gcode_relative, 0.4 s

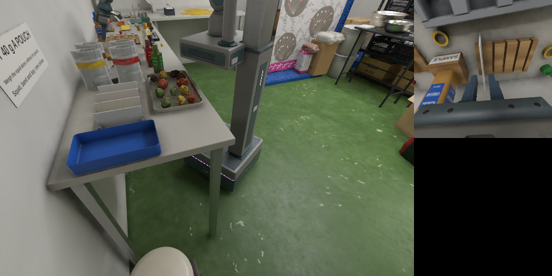R 763 298 923, 20 27 -94, -81 58 0, 21. Base. Camera -574 931 1236, 46 -59 -66, -78 -62 0

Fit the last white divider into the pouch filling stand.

G91 G1 X0.2 Y0.1 Z-38.7
